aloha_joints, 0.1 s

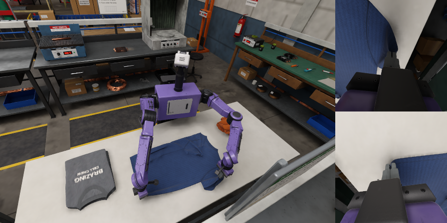R joints 115 3 -17 62 36 -61 74, 630 -356 864, 5 1 -100, -98 -21 -5, 4. L joints 88 27 89 66 55 104 -71, 627 169 905, 4 1 -100, 98 21 4, 2. Torso joints 727. Base. Camera 1011 -362 1909, -71 22 -67, 23 97 7
[1.530, 0.477, 1.548, 1.155, 0.958, 1.808, -1.245, 0.02, 2.011, 0.047, -0.294, 1.086, 0.626, -1.073, 1.286, 0.05, 0.727, 0.000, 0.000, 0.000]

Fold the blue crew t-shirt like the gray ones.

[1.554, 0.559, 1.575, 1.343, 0.912, 1.859, -1.165, 0.00, 2.065, 0.047, -0.292, 1.179, 0.619, -0.990, 1.217, 0.00, 0.728, 0.000, 0.000, 0.000]
